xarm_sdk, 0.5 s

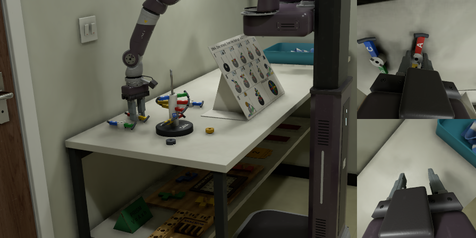R 276 -558 1004, 46 -37 -80, -63 -78 0, 60. L 493 338 816, 0 0 -100, -31 -95 0, 31. Base. Camera -517 1851 1350, 46 -84 -29, -88 -47 -6
right.set_servo_cartesian([276.2, -558.4, 1004.3, 179.9, -36.4, -38.9])
right.set_gripper_position(540)
left.set_servo_cartesian([493.1, 337.9, 815.8, 179.9, -0.1, -17.9])
left.set_gripper_position(277)
base.move(0.0, 0.0, 0.0)

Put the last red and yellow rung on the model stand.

right.set_servo_cartesian([276.3, -558.6, 1004.2, 179.9, -36.5, -38.9])
left.set_servo_cartesian([489.7, 325.5, 852.4, 180.0, -0.1, -7.4])
left.set_gripper_position(0)
base.move(0.2, 0.1, 0.0)
